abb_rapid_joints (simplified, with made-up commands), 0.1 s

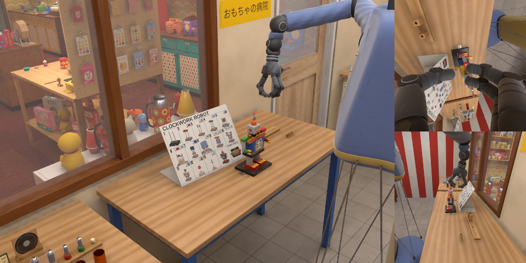R joints 113 77 -118 122 -69 16 -15, 568 -409 318, -2 34 -94, -87 46 19, 20, tips 0 -22 159, 15 20 160, -15 21 160. Torso joints 883. Base. Camera 21 1373 1000, 43 -80 -42, -89 -45 -5
MoveAbsJ [112.7,76.8,-118.1,121.8,-68.9,16.2,-14.8], v10, fine, tool0;
g_MoveTo 19.6;
Set_thumb [0.0,-21.7,158.5];
Set_index [15.2,20.2,160.2];
Set_middle [-15.2,20.6,159.8];
Set_torso [883.3];
Set_base [0.0,0.0,0.0];

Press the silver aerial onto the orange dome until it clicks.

MoveAbsJ [113.5,80.9,-116.9,125.3,-67.4,11.9,-22.7], v200, fine, tool0;
g_MoveTo 19.5;
Set_index [15.2,20.1,160.1];
Set_middle [-15.2,19.8,159.7];
Set_base [0.0,0.1,0.0];
